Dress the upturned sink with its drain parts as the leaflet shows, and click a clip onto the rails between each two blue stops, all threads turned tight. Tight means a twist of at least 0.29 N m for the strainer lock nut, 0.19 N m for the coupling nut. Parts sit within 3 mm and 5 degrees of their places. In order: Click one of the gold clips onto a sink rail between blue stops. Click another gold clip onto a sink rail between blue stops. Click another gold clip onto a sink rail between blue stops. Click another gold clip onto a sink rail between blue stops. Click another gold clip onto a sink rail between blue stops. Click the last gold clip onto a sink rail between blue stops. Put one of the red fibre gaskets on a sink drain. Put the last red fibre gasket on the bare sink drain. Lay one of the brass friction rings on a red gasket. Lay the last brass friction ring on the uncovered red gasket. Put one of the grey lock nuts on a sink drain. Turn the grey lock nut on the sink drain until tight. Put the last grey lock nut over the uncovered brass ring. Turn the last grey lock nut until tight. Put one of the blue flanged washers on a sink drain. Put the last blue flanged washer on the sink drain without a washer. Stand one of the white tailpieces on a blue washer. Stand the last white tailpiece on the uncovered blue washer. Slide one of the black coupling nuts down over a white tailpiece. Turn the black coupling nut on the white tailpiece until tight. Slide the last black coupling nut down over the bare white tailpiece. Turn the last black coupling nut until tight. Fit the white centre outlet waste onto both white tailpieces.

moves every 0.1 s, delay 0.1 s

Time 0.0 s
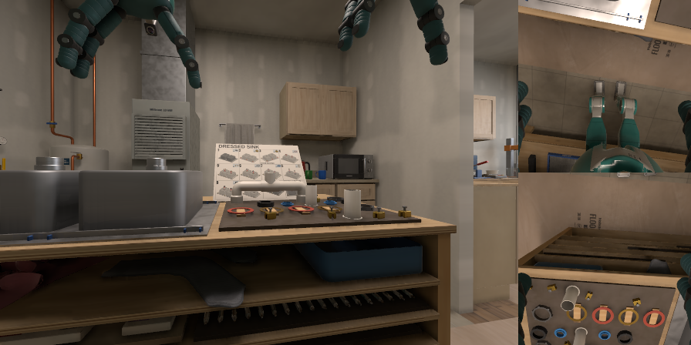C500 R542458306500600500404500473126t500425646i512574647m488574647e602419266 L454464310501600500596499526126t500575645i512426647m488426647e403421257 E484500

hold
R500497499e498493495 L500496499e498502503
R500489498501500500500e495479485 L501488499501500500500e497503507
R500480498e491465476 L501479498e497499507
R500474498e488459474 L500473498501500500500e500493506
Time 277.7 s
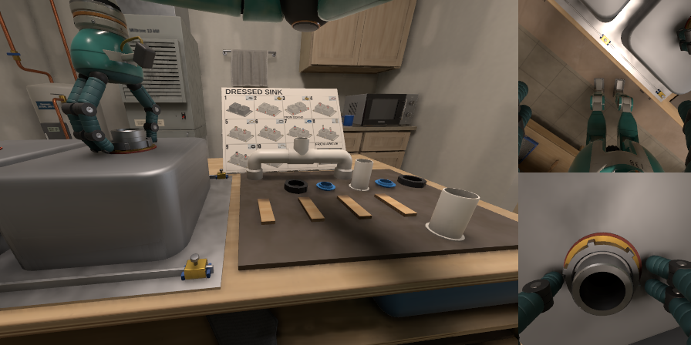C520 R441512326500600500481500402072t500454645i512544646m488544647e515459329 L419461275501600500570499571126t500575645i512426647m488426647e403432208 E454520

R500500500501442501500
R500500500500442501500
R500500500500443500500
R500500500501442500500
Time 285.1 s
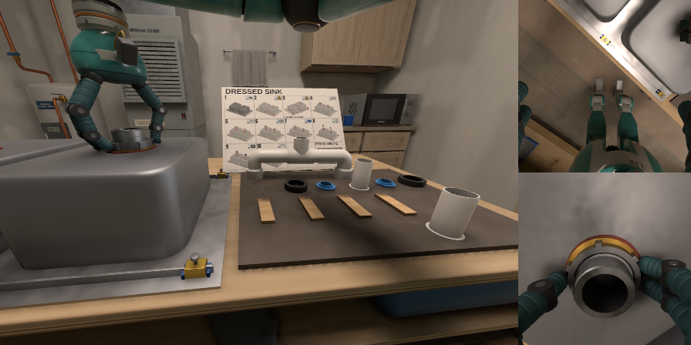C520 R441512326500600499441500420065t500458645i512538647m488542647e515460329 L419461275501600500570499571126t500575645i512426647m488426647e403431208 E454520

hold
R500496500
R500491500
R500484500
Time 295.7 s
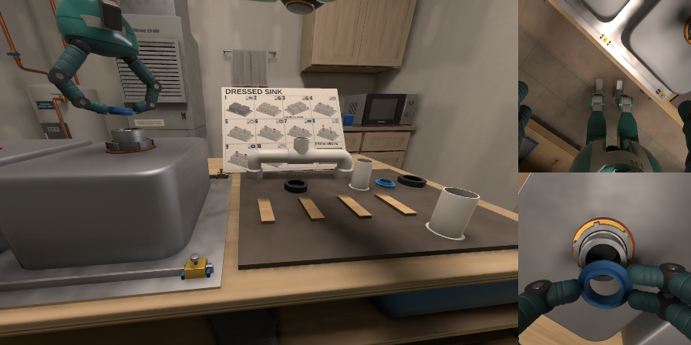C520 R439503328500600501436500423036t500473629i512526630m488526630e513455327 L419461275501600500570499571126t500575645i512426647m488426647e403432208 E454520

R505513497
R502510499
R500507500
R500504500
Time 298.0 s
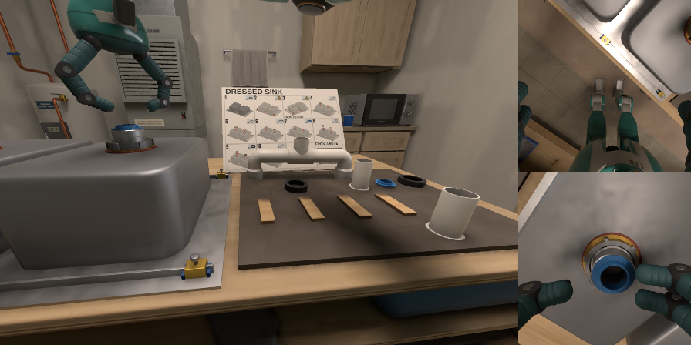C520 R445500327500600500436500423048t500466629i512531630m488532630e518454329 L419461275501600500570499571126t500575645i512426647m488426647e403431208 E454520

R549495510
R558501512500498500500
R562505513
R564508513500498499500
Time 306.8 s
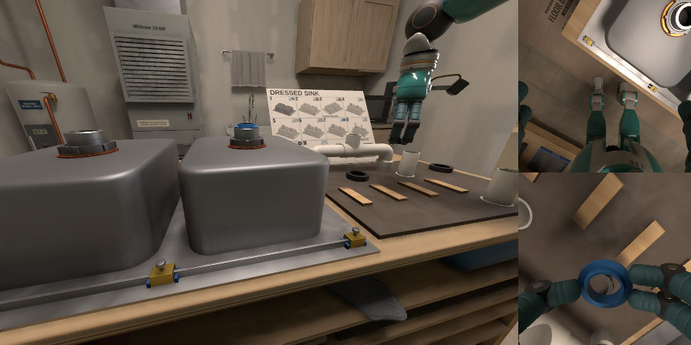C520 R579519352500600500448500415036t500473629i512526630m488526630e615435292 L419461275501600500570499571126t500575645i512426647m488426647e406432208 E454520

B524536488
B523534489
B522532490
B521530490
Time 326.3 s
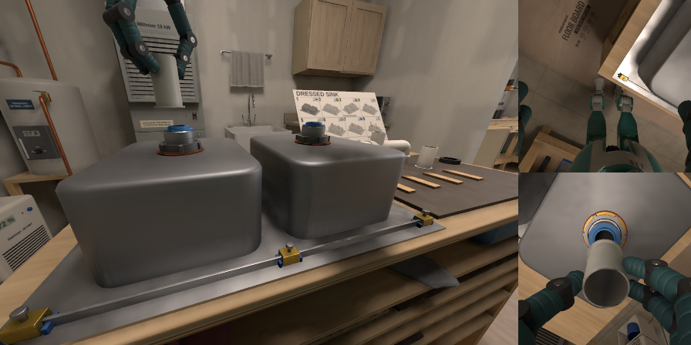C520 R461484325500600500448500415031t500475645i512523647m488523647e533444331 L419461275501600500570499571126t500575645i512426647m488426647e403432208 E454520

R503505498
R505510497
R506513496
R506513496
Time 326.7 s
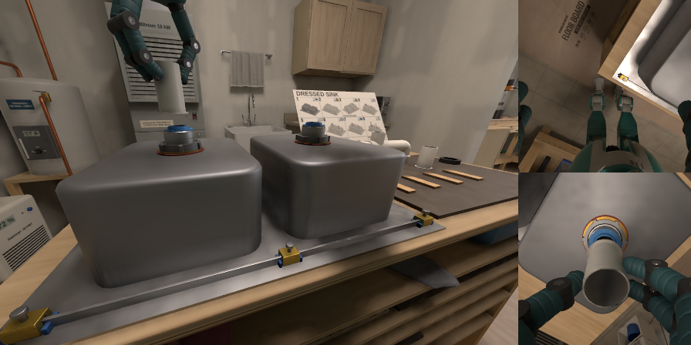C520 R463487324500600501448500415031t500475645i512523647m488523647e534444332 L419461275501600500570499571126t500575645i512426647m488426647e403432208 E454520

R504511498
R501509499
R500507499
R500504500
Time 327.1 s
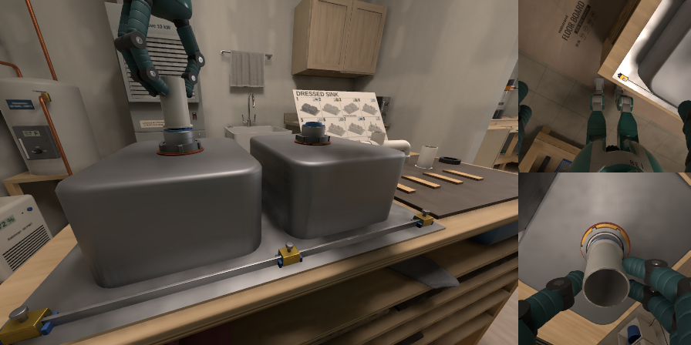C520 R464492323500600500448500415031t500475645i512523647m488523647e536447333 L419461275501600500570499571126t500575645i512426647m488426647e403432208 E454520

R500502500t500504499i500496499m500496499
Rt500501500i500499500m500499500
Rt500499500i500501500m500501500
Rt500498500i500503500m500503500
Rt500497500i500504500m500504500
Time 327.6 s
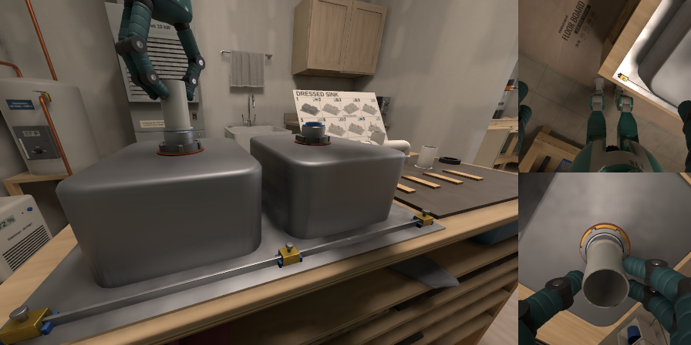C520 R464492323500600500448500415033t500474646i512524647m488524647e537447333 L419461275501600500570499571126t500575645i512426647m488426647e403432208 E454520

Rt500496500i500505500m500505500
Rt500495500i500506500m500506500
hold
hold
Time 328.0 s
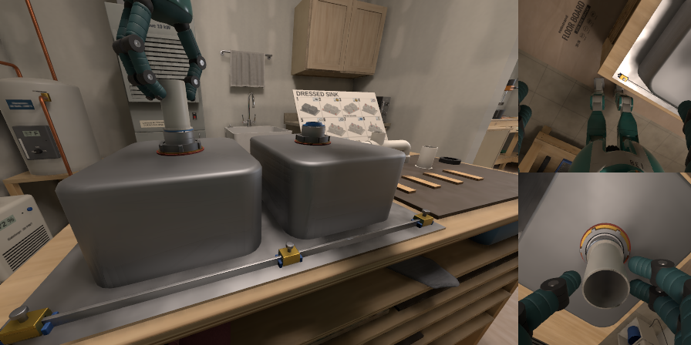C520 R464492323500600500448500415043t500470646i512529647m488530647e537447333 L419461275501600500570499571126t500575645i512426647m488426647e403432208 E454520

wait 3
R500497500
R500493500
R501487501
R504482502
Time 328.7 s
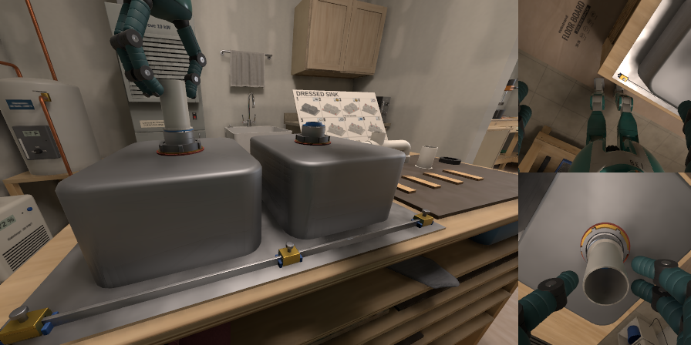C520 R464491323500600500448500415046t500468646i512531647m488531647e536446333 L419461275501600500570499571126t500575645i512426647m488426647e403432208 E454520

R512479505
R521479509t500499500
R532483514
R542489519
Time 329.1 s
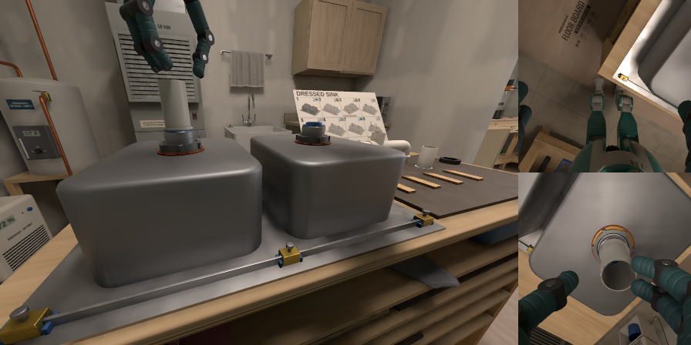C520 R469482325500600500448500415046t500468646i512531647m488531647e541443332 L419461275501600500570499571126t500575645i512426647m488426647e403432208 E454520

R549497522
R551504522
R545507520
R536508516
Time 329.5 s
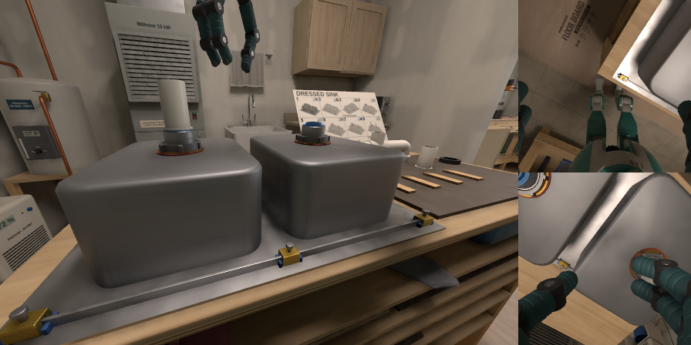C520 R489480334500600500448500415047t500467646i512531647m488531647e561443332 L419461275501600500570499571126t500575645i512426647m488426647e403432208 E454520

R525507511
R515506507
R506503503
hold
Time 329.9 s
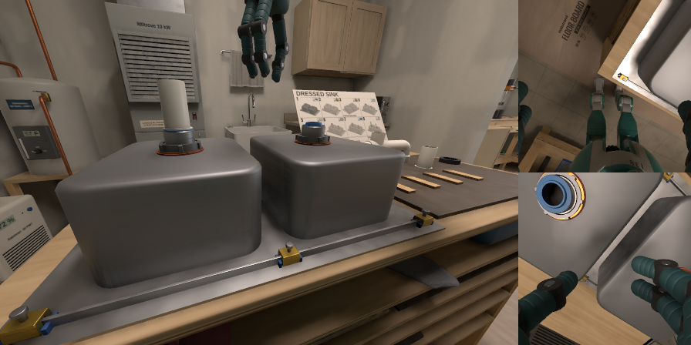C520 R502483339500600500448500415047t500467646i512531647m488531647e573445329 L419461275501600500570499571126t500575645i512426647m488426647e403432208 E454520

R500500500
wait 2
B499497500
B496493500
B493488500
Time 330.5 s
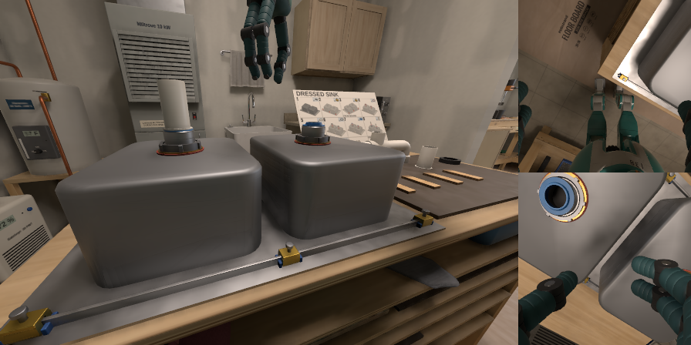C520 R502484339500600500448500415047t500467646i512531647m488531647e574445329 L419461275501600500570499571126t500575645i512426647m488426647e403432208 E454520

B490483500
B488479500
B486475500
B485471501
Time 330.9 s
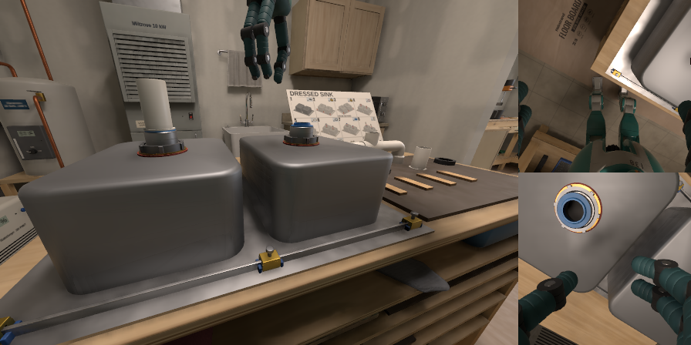C520 R502484339500600500448500415047t500467646i512531647m488531647e573445329 L419461275501600500570499571126t500575645i512426647m488426647e403432208 E454520

B483468501
B481467500
B480465500
B480464500
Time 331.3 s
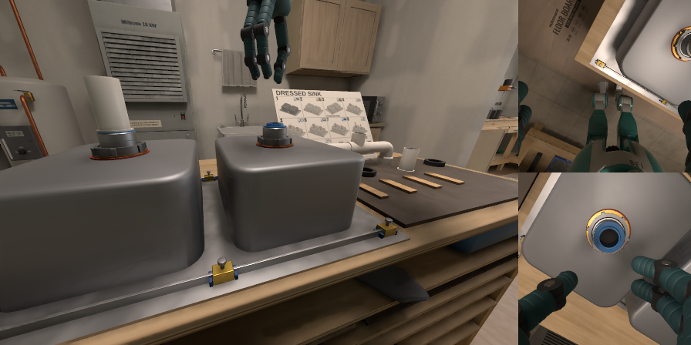C520 R502484339500600500448500415047t500467646i512531647m488531647e573445329 L419461275501600500570499571126t500575645i512426647m488426647e403432208 E454520

B480464500
B481464500
B481465501
B482467501
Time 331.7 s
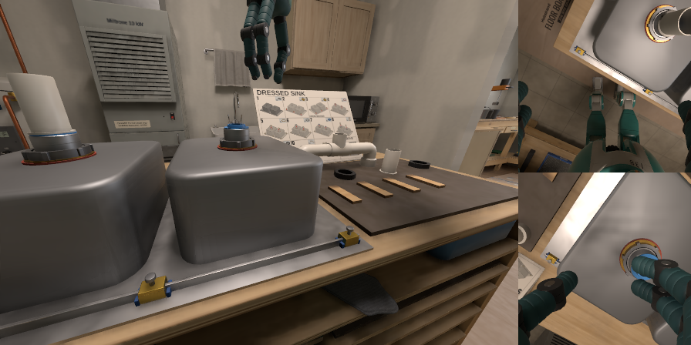C520 R502484339500600500448500415047t500467646i512531647m488531647e573445329 L419461275501600500570499571126t500575645i512426647m488426647e403432208 E454520

B483469500
B484472500
B486476500
B489480500
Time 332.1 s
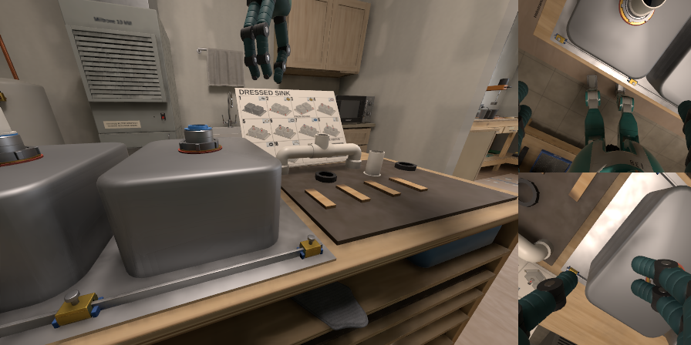C520 R502484339500600500448500415047t500467646i512531647m488531647e573445329 L419461275501600500570499571126t500575645i512426647m488426647e403432208 E454520

B492484500
B494489500
B496494500
hold
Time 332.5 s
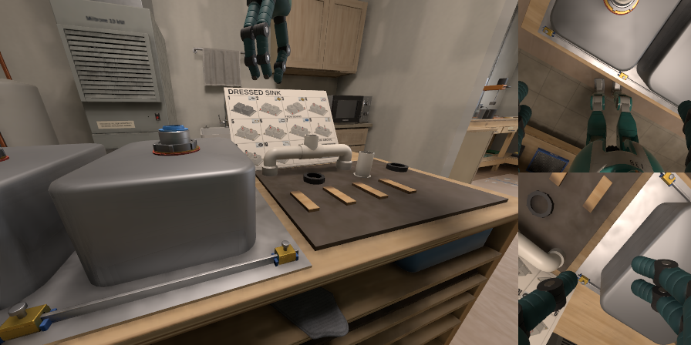C520 R502484339500600500448500415047t500467646i512531647m488531647e573445329 L419461275501600500570499571126t500575645i512426647m488426647e403432208 E454520

hold
hold
hold
hold
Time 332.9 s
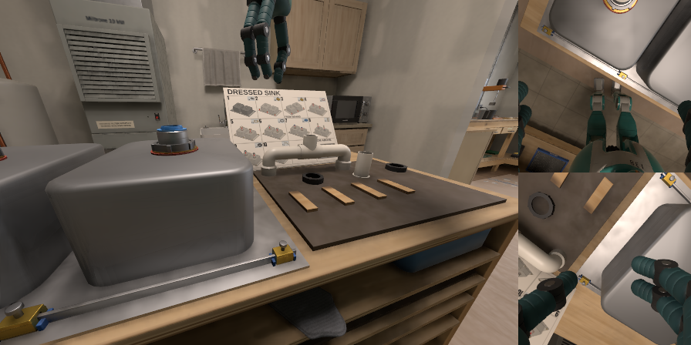C520 R502484339500600500448500415047t500467646i512531647m488531647e574445329 L419461275501600500570499571126t500575645i512426647m488426647e403432208 E454520

hold
hold
hold
R506501503
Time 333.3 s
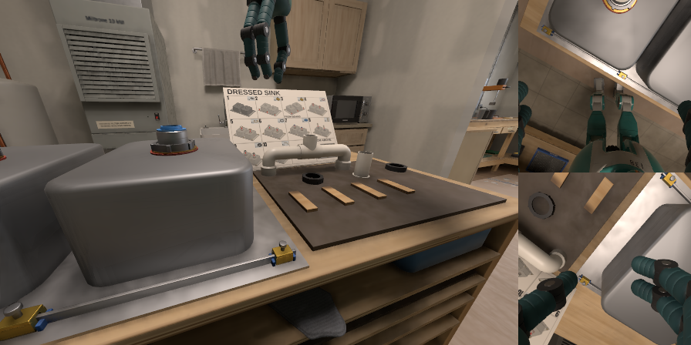C520 R502484339500600500448500415047t500467646i512531647m488531647e573445329 L419461275501600500570499571126t500575645i512426647m488426647e403432208 E454520

R513502506
R524503510
R534505514
R544510519
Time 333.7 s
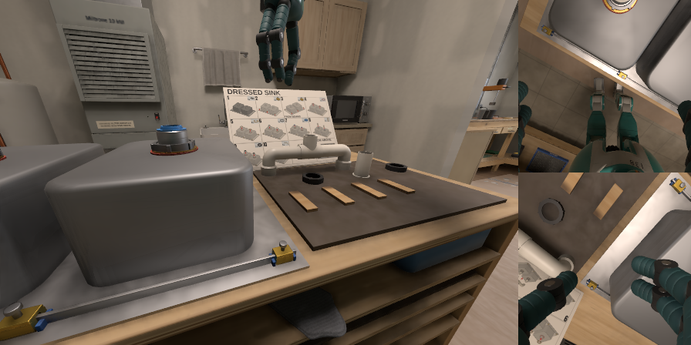C520 R510485343500600500448500415047t500467646i512531647m488531647e579445327 L419461275501600500570499571126t500575645i512426647m488426647e403432208 E454520

R551514523
R555517524
R555520524
R553524523
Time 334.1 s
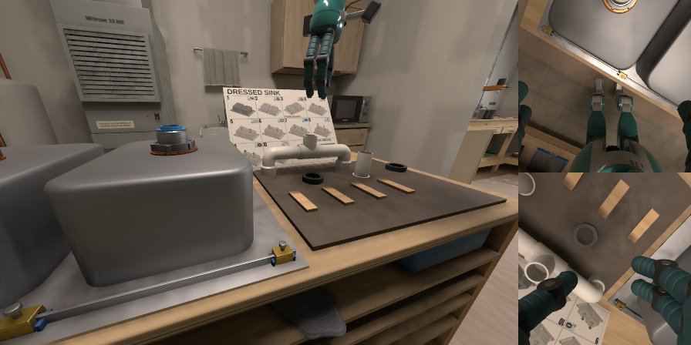C520 R533491352499600499448499415047t500467646i512531647m488531647e595444317 L419461275501600500570499571126t500575645i512426647m488426647e403432208 E454520

R551527523
R550530522
R549533522e512500487
R544535520
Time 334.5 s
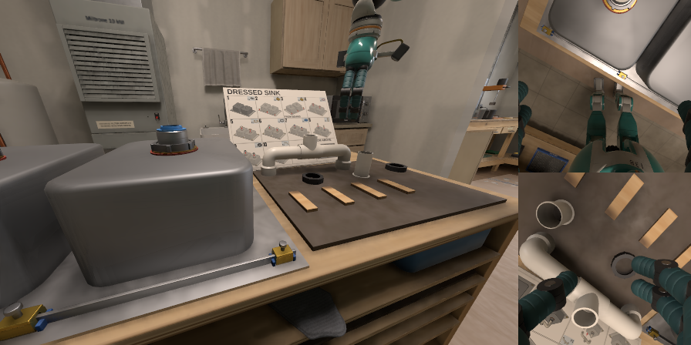C520 R556504362500600499448499415047t500467646i512531647m488531647e605441307 L419461275501600500570499571126t500575645i512426647m488426647e403432208 E454520

R538535517
R529532512
R520526509
R511519505
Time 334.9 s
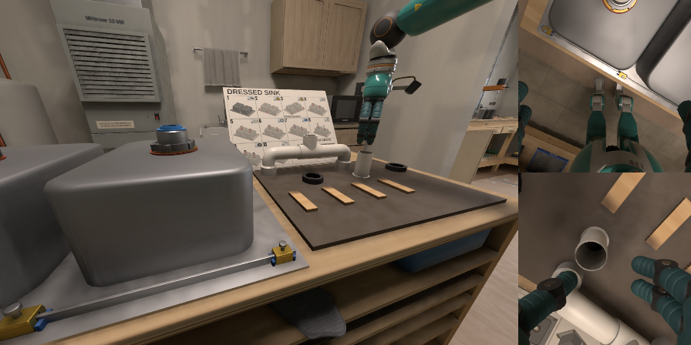C520 R571519368500600499448499415047t500467646i512531647m488531647e607442305 L419461275501600500570499571126t500575645i512426647m488426647e403432208 E454520

R504512502
R501506500
hold
hold
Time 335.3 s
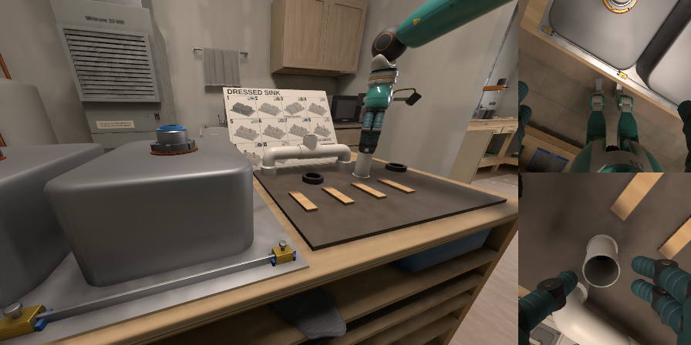C520 R573523369500600500448500415047t500467646i512531647m488531647e606442306 L419461275501600500570499571126t500575645i512426647m488426647e403432208 E454520

hold
R500502501
R500505502
R501510502
R501513502
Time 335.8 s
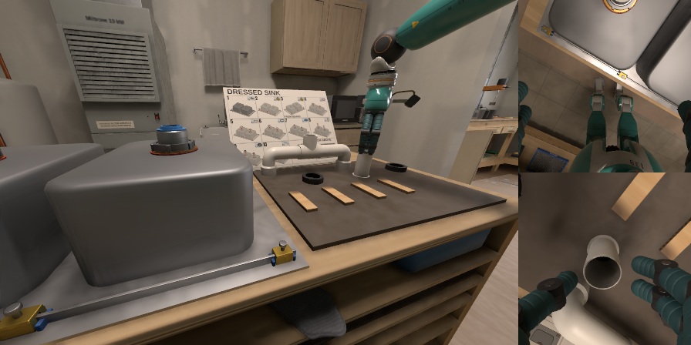C520 R573525370500600500448500415047t500467646i512531647m488531647e606443307 L419461275501600500570499571126t500575645i512426647m488426647e403432208 E454520

R501514502
R501512501
R500508500
R499504500
